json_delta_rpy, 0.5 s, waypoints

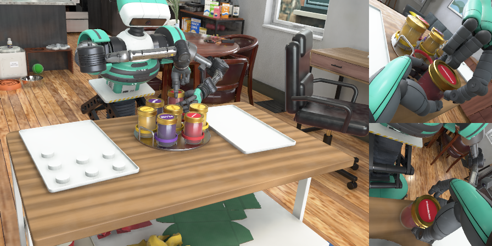R 420 -2 102, -1 1 -100, -79 62 1, 79, tips 15 -1 124, 23 94 126, 6 94 125, -10 40 66, -22 39 59. L 421 1 53, -33 -91 -26, -94 34 -2, 59, tips 15 -11 124, 21 -85 126, 4 -86 125, -13 -85 122, -26 -81 109. Base. Camera 1612 -965 580, -71 60 -37, 63 77 6

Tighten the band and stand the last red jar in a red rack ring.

{"right": {"position": {"x": 0.3, "y": 0.8, "z": -0.5}, "rotation": {"roll": -0.1, "pitch": 0.0, "yaw": 46.6}, "grip": 0.58, "thumb": {"thumb_x": 0.1, "thumb_y": 13.9, "thumb_z": 0.0}, "index": {"index_x": 0.0, "index_y": -11.5, "index_z": 0.0}, "middle": {"middle_x": 0.0, "middle_y": -12.8, "middle_z": 0.0}, "ring": {"ring_x": 0.0, "ring_y": 0.0, "ring_z": 0.1}, "little": {"little_x": 0.5, "little_y": 0.3, "little_z": 0.1}}, "left": {"position": {"x": 0.5, "y": 1.1, "z": -2.0}, "rotation": {"roll": 0.1, "pitch": 0.2, "yaw": 0.0}, "grip": 0.46, "thumb": {"thumb_x": -0.3, "thumb_y": -39.8, "thumb_z": -10.8}, "index": {"index_x": -1.0, "index_y": 23.0, "index_z": -3.1}, "middle": {"middle_x": -0.3, "middle_y": 14.0, "middle_z": -2.3}, "ring": {"ring_x": 0.1, "ring_y": 5.5, "ring_z": -0.3}, "little": {"little_x": -0.1, "little_y": 0.1, "little_z": 0.0}}}
